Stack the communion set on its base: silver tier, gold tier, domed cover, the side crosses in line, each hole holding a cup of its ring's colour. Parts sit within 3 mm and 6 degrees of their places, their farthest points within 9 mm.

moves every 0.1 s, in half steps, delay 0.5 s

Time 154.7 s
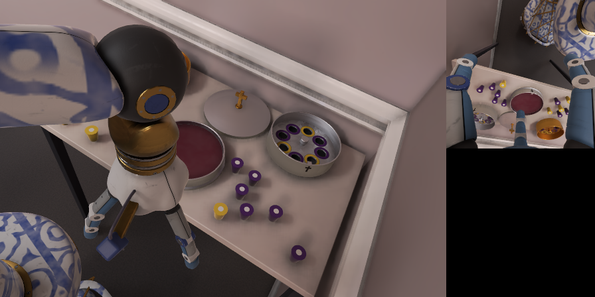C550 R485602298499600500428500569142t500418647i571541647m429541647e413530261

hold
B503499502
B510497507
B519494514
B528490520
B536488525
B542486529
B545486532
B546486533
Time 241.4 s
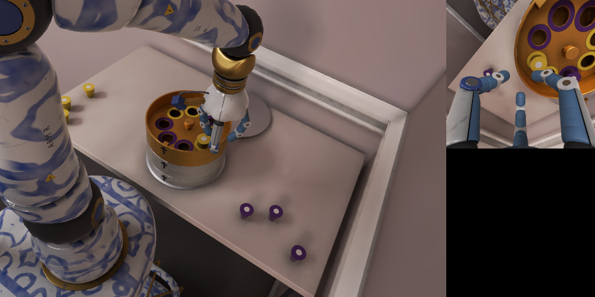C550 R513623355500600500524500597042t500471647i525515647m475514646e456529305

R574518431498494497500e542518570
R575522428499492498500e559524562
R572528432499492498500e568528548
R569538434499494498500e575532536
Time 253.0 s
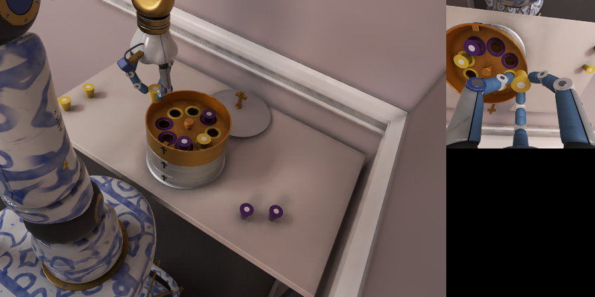C550 R478614381499600500445499583029t500478646i520511646m480511646e453529307

R551562490
R522552497
R506530498
R502512499501500497500
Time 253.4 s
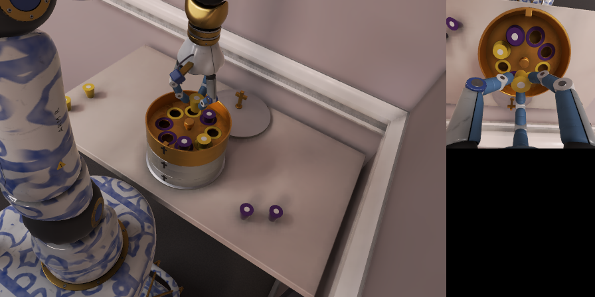C550 R500614376499600500445499583029t500478646i520511646m480511646e455529311

R500502500
hold
R498500501
R499510498497500499500
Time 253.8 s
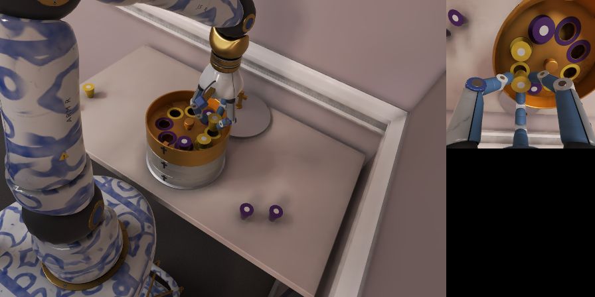C550 R509626374499600500445500584029t500478646i520511646m480511646e458530320

R498518497496500498500
R499522498496500498500
R500518500496500498500t500503499i495497498m504498498
R500514500t500501500i498499500m501499500
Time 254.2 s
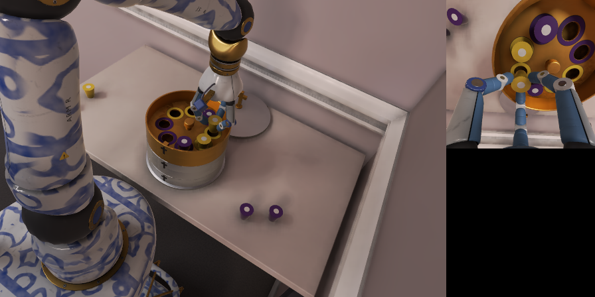C550 R509626374500600500445500584029t500478646i520511646m480511646e458530320

R500508500t500499500i501500500m499500500
R500504500t500499500i501501500m499501500
R500502500t500498500i502501500m499501500
Rt500498500i502501500m498501500
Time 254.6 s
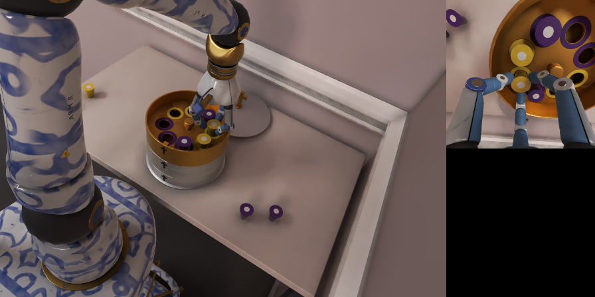C550 R509630373501600497445503584029t500478646i520511646m480511646e458531322

hold
Rt500499500
Rt500499500m499501500
R500496500t500498500
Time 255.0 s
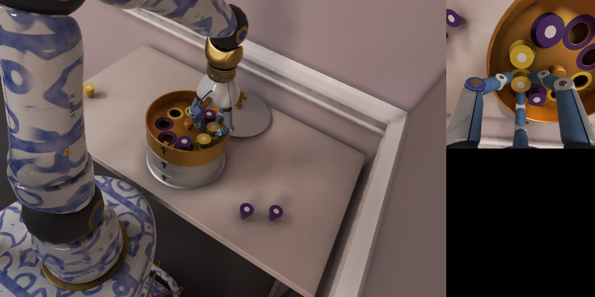C550 R509632374501600497445503584032t500477646i521512647m479512646e459531324

R503478498500504500500
R509458492500508500500i501501500
R529454471500516500500
R553464450500524500500t500497500i503502500m497501500
R567482435500530500500
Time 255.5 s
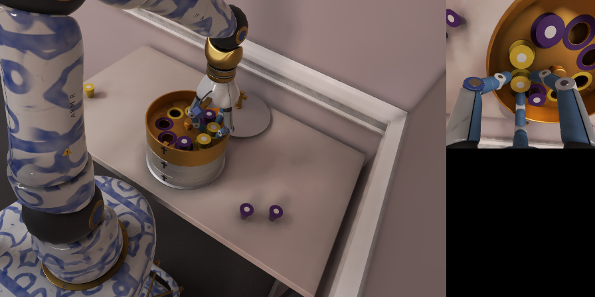C550 R509632374501600497445503584036t500475646i523513647m477513647e459531324

R573496429502530499500t500498500m498501500
R576506427502530499500e516504516
R576514427502530499500
R574522431500532500500
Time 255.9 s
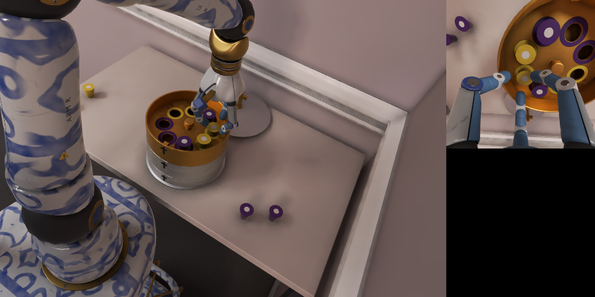C550 R512625371501600497451503587038t500473646i523514647m477513647e458530320

R571532430500532500500
R567546435501530497500
R559560444501530497500
R545576455502530499500
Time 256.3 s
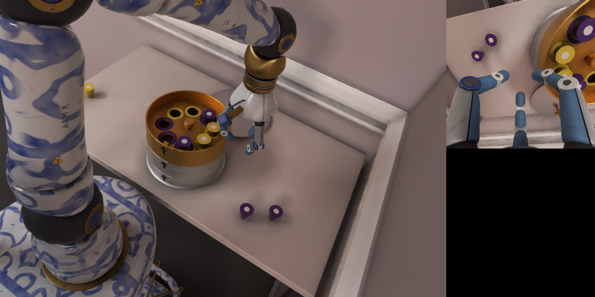C550 R527623356500600498471502596043t500470646i526515647m474514647e461531320

R532586469502530499500
R518576483500524500500e542530537
R507554493499516498500e526522528
R501530497e511510512
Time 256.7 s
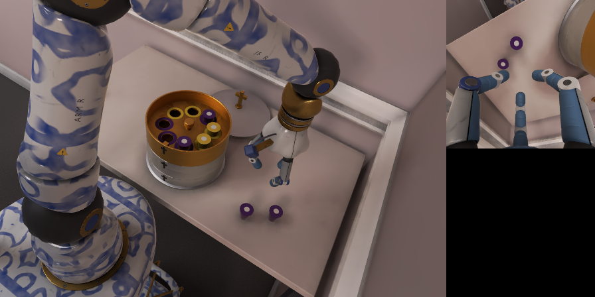C550 R542630342500600499494501600043t500470646i526515647m474515647e470534328

Re502504503
R498500501
hold
hold
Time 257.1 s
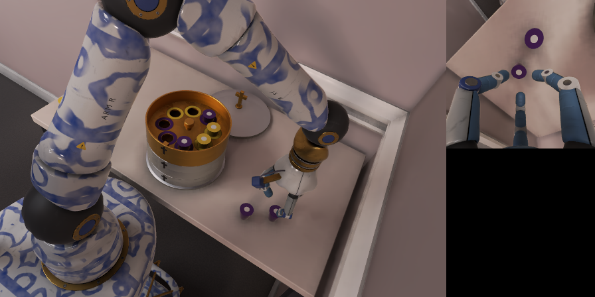C550 R550647334499600500515500599043t500470646i526515647m474515647e481541336

hold
R501512502
R501524502
R500524500
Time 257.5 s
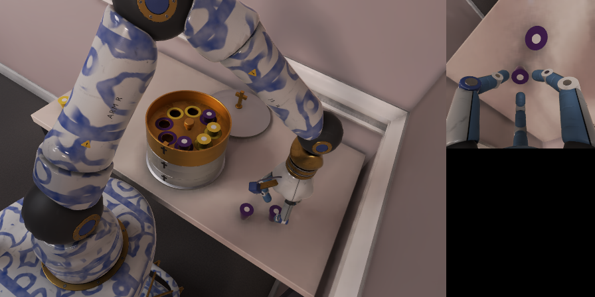C550 R550651334500600500518500598043t500470646i526515647m474515647e483542338

R500518500t500503500i497498500m503499500
R500512500t500508500i495497500m504498500
R500506500t500505500m504498500
Rt500505500i495497500m504497500
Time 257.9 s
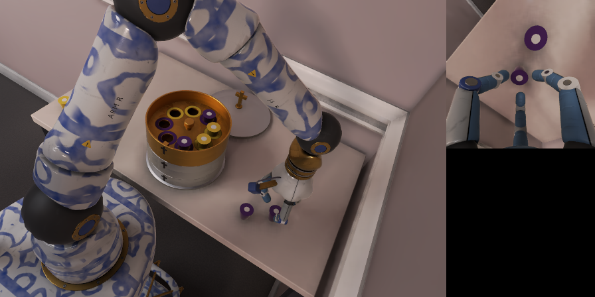C550 R550652334500600500518500598043t500470646i526515647m474515647e483542338

Rt500504500i495497500m504497500
Rm504497500
R500494500t500502499i496498498m504498498
R498476501501504502500t500505497i493496496m507496496
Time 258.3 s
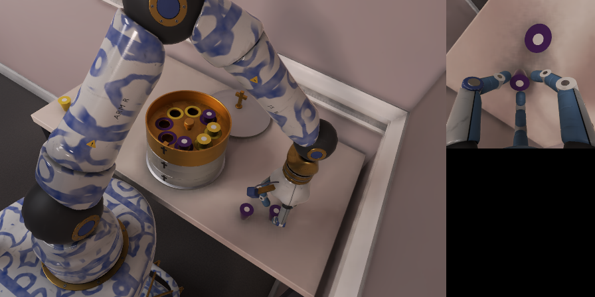C550 R550656334500600499518500598036t500475647i523513647m477513647e485544339

R497452502501506502500
R490424507500510500500
R482406512500514500500m506497498
R466402521500516500500
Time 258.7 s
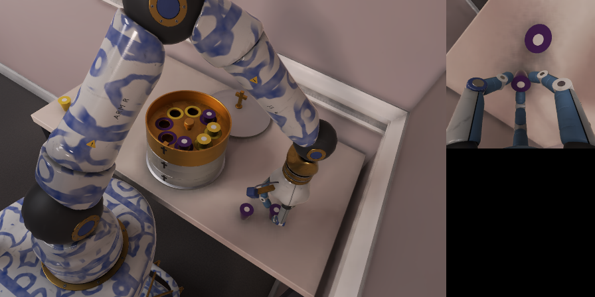C550 R550656334500600500518500598030t500478647i520512648m480512647e485544339

R451410528500516500500
R438424537500516500500
R428436544501516502500
R420452549501516502500
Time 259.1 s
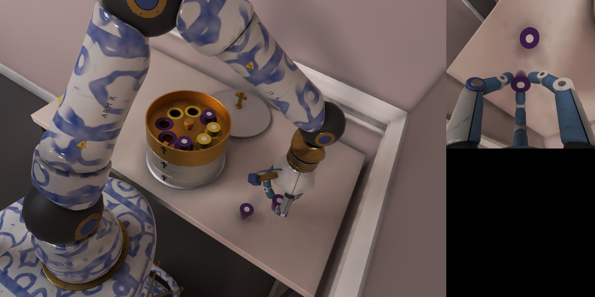C550 R548644335500600500524500597029t500478646i519511646m480511646e480540336

R415464553501516502500
R410472556499516503500
R410476556499516503500
R410478556501514502500
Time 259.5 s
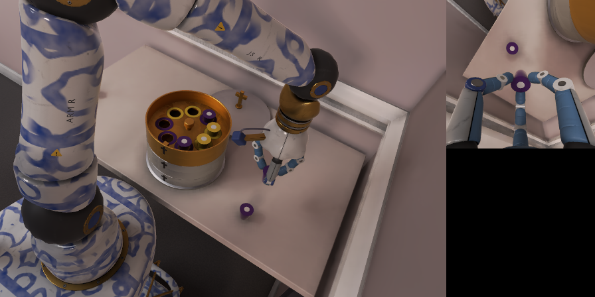C550 R537626342501600500535500594029t500478646i519511646m480511646e466532325

R407478555501514502500
R410480556501516502500
R408486557501516502500
R407498555502516503500
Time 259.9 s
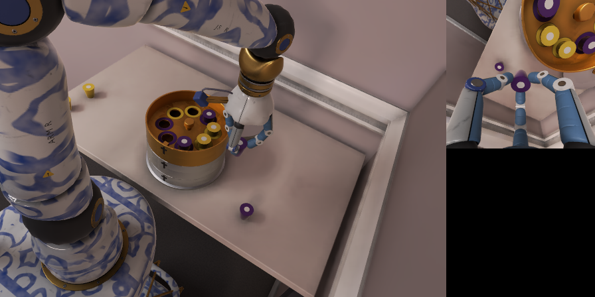C550 R519618353501600500546500589029t500478646i519511646m480511646e458529309

R410510553501514504500
R425534546499514503500
R441554537501514502500
R464558522501510502500
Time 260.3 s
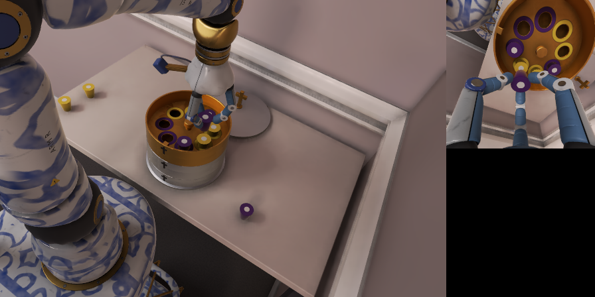C550 R500614365501600500556500583029t500478646i519511646m480511646e456529301

R484548508501506502500
R497528502501504502500
hold
Ri494495498
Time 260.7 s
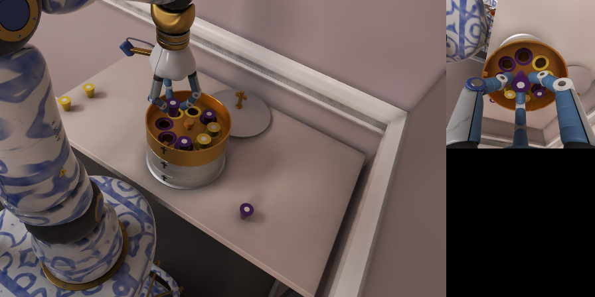C550 R483618375501600499565500576029t500478646i519511646m480511646e455529303

hold
R500502500
R499510498
R498518497
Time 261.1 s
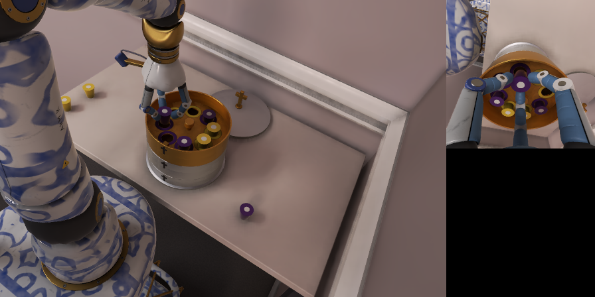C550 R480626377500600499568501573029t500478646i519511646m480511646e454529309

R499520498
R500518500t500503499i495497498m504497498
R500514500t500501499i498499499m501499499
R500508500t500499500i501500500m499500500
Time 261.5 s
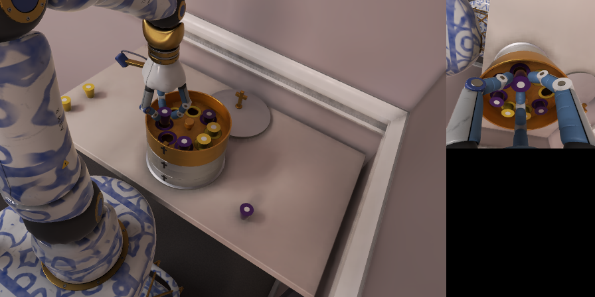C550 R480627377500600500568500573029t500478646i520511647m480511646e454529309

R500504500t500499500i501501500m499501500
Rt500498500i502501500m499501500
Rt500498500i502501500m498502500
Rt500498500
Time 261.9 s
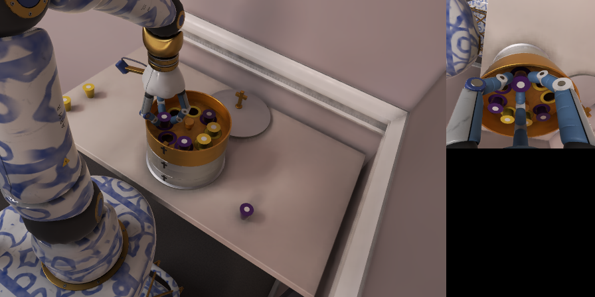C550 R480631377500600500568501573029t500478646i520511647m480511646e454529310

Ri502501500
Rt500499500
R500496500m499500500
R500478500500502500500
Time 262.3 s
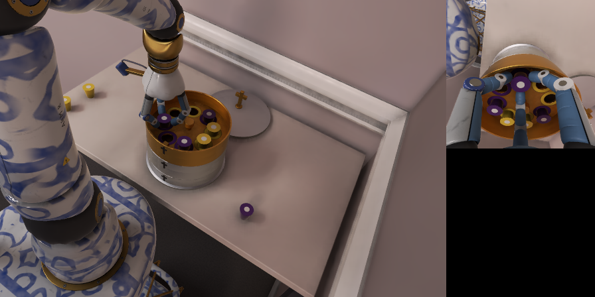C550 R480632377500600500568500573033t500476646i521512647m479512646e454529311

R496458501500506500500
R477454508500512500500t500499500
R453464520500518500500t500497500i502502499m498501500
R429482534500522500500
R413498539500524500500
R405508542501526502500
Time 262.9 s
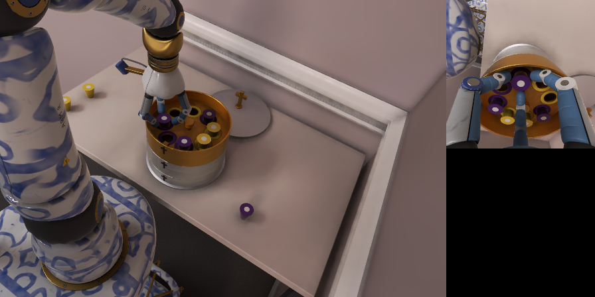C550 R480630377500600500569500573037t500474646i524513647m477513646e454529310

R404512543501528502500
R404514543501528502500
R404518543501526502500
R404518543501526502500
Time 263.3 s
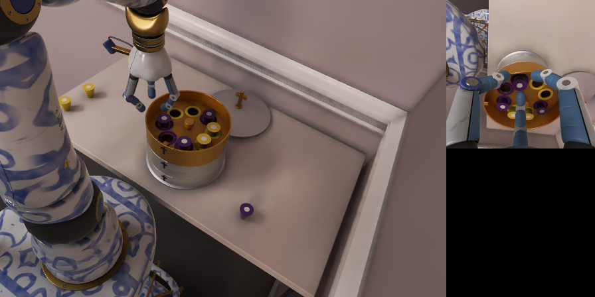C550 R470622381500600500577500564041t500471646i525514646m475514646e453529308

R405518542501526502500e468510548
R405522542501526502500
R407526541501526502500
R413536539502526503500
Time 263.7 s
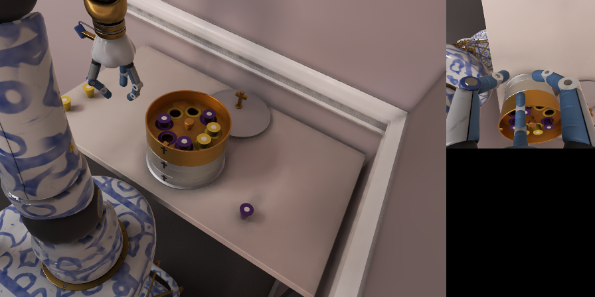C550 R450625390501600500588499547043t500471646i526515646m475514646e450529316

R416548537502526503500
R429564531501526502500
R445574525501526502500
R467570515501520502500
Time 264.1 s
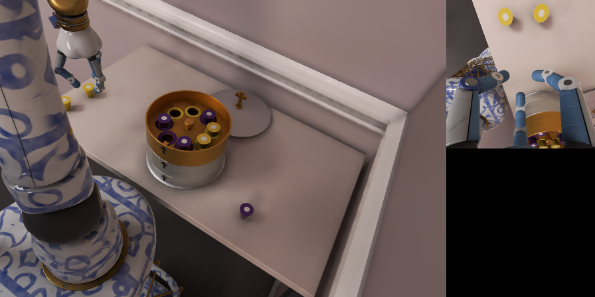C550 R430629399501600499596499529043t500471646i526515646m475514646e443532327

R487554506503514501500
R499530503
hold
hold
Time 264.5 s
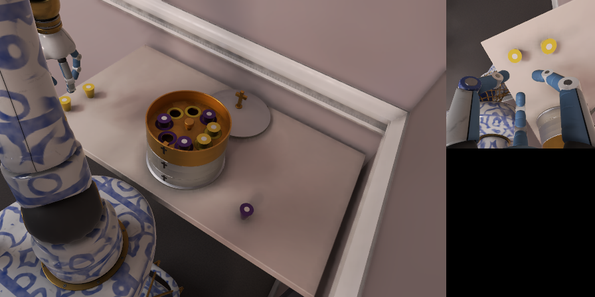C550 R412639406500600499599500510043t500471646i526515646m475514646e434537339

R502500499
R502502499
R502512499
R502522499
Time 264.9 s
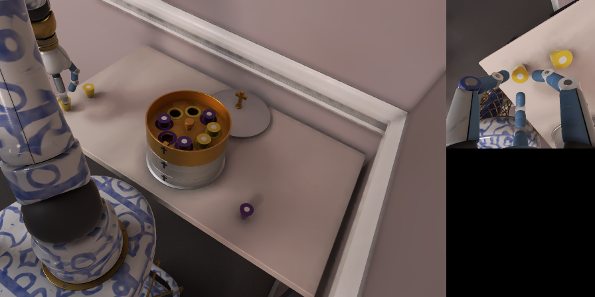C550 R408650409500600500600500499043t500471646i526515646m475514646e429541345

R501524502
R500518500t500502500i499499500m502499500
R500510500t500507500i494496500m507496500
R500506500t500501500i499499500m501499500
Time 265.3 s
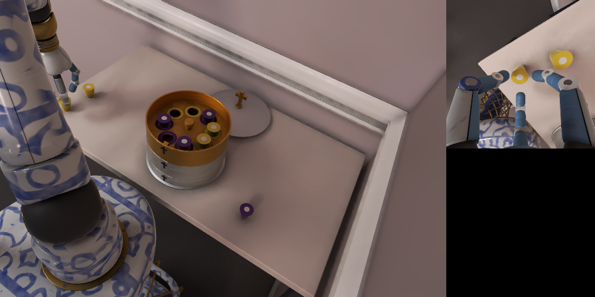C550 R408651409500600500600500499043t500471646i526515646m475514646e429541345

Rt500504499i494497498m506497498
Rt500503500i498499500m503498500
Ri497499501
R502494499t500499501i501501501m499500501
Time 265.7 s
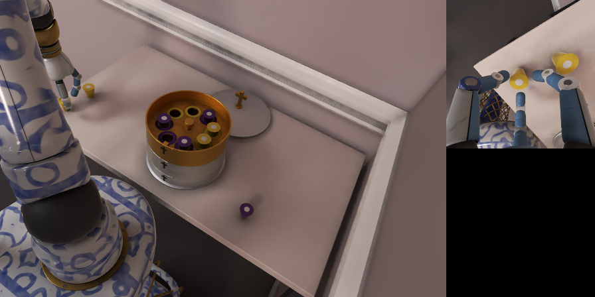C550 R408655409500600500600500499042t500471646i525515646m475514646e428543347

R509478496t500502499i496498498m504498498
R520458494t500504498i494496497m506497497
R545442489t500506498i494496498m507496497
R570438482
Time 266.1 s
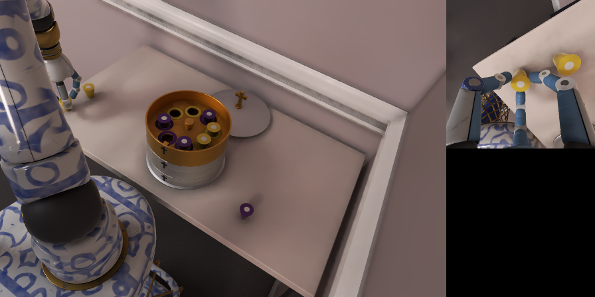C550 R408656409500600500600500499031t500476646i521512645m480511646e428543348

R585440476
R587444475i494497498
R590448476
R591452475
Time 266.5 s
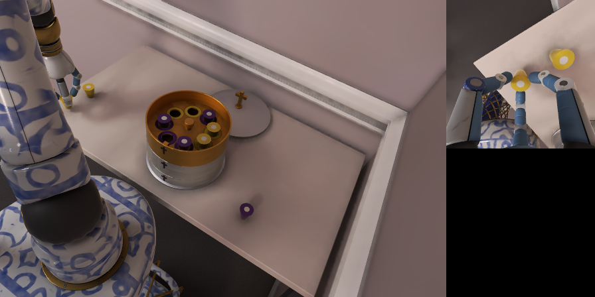C550 R410651408500600500600500499030t500477646i520512646m481511646e430541345

R593454473
R593452473
R593452473
R594454475
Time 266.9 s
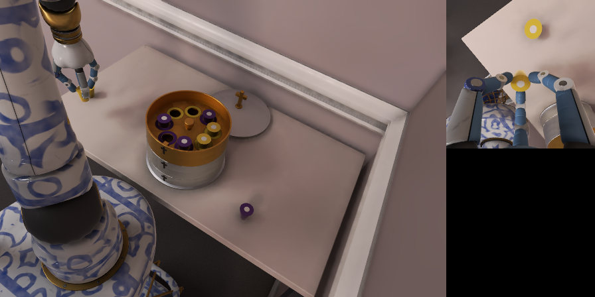C550 R426639404500600501600500499029t500477646i520512646m481511646e440534334

R594454475
R593458473
R598468473
R599482475
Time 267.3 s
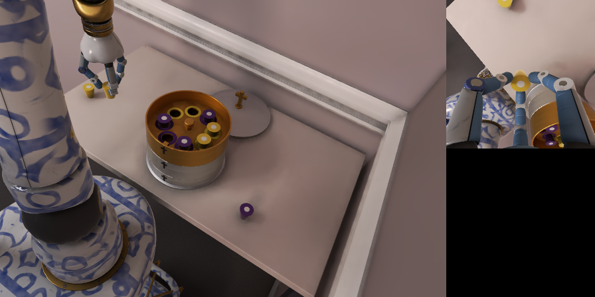C550 R446628398499600501600501499029t500477646i520512646m481511646e447531324

R584510477
R563536482
R537548490498502497500
R515544497
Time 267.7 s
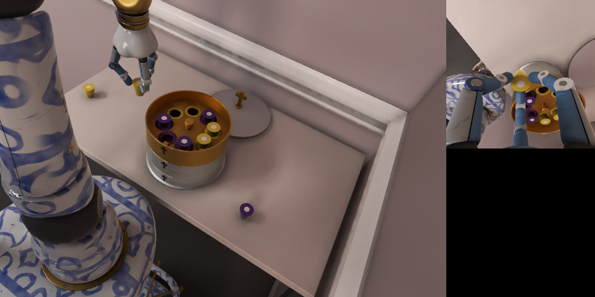C550 R466619392499600501600501499029t500477646i520512646m481511646e452529316

R504526499
hold
R499500498
hold
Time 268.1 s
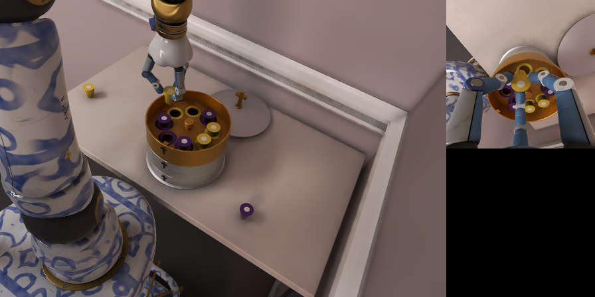C550 R483620387499600500600501499029t500477646i520512646m481511646e454529317

hold
R499510498499500503500
R499518498499500506500
R500520500
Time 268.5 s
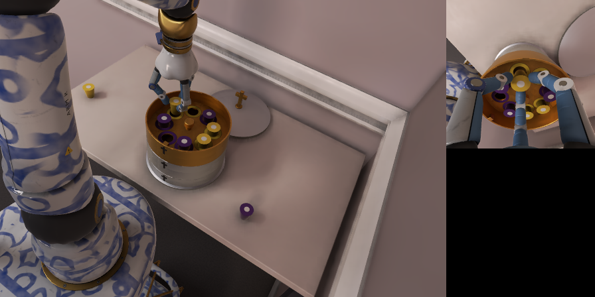C550 R486626387500600500600500498029t500477646i520512646m481511646e454530320

R500518500499500503500t500503499i495497498m504497499
R500514500499500503500t500501500i498499500m501499500
R502508499499500503500t500499500i501500500m499500500
R502504499t500499500i501501500m499501500
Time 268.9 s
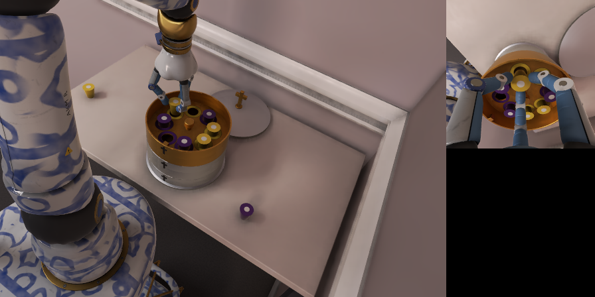C550 R485627386500600500600500498029t500477646i520512646m481511646e454530320

Rt500498500i502501500m499501500
Rm499501500
hold
Rt500499500m498501500
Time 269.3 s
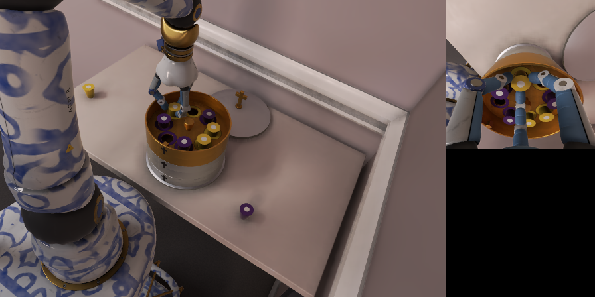C550 R485631386497600499600503498030t500477646i520512646m481511646e454531323

Ri501500500m498501500
R498496501t500499500m498501500
R498476501500502500500
R491454504500506500500
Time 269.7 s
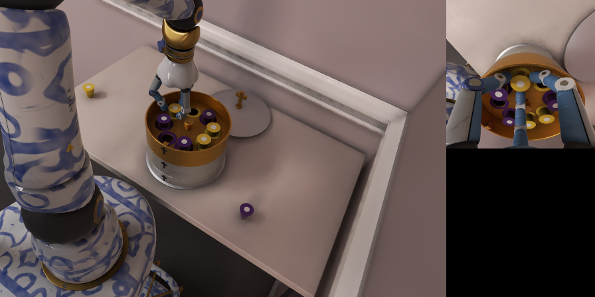C550 R485632386496600499600504498034t500475647i522513646m480512646e454531324

R466450518500514500500
R441460535500518500500t500497500i503502500m497501500
R422484545499522498500
R409504551499524498500m498501500
R406522554500524500500m499501500
